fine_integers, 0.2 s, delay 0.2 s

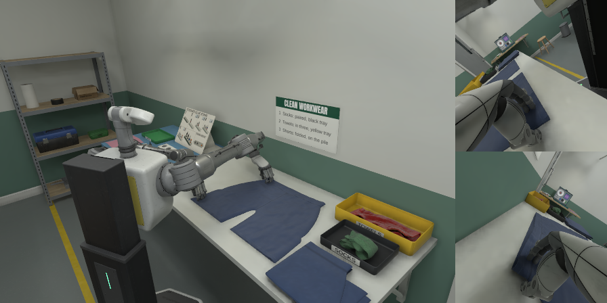R 740 -339 17, 4 -10 -99, -53 -85 7, 44, tips 14 21 134, 25 80 135, 7 82 135, -12 79 131. L 428 -45 18, -4 -6 -100, 53 85 -7, 43, tips 14 -22 134, 25 -80 135, 7 -82 135, -11 -82 132. Base. Camera -752 -849 851, 82 42 -38, 43 -90 -6
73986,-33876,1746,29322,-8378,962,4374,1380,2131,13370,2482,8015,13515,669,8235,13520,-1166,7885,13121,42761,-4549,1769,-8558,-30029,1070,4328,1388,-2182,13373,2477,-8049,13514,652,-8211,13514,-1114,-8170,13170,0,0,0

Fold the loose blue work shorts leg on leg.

73703,-34381,1328,29203,-8335,934,1559,1563,4079,13036,2411,6788,13349,663,7336,13438,-1165,7256,13118,42502,-5009,1464,-8557,-29987,1289,1865,1484,-3767,13175,2426,-7054,13363,652,-7393,13440,-1112,-7275,13170,0,-1,-3
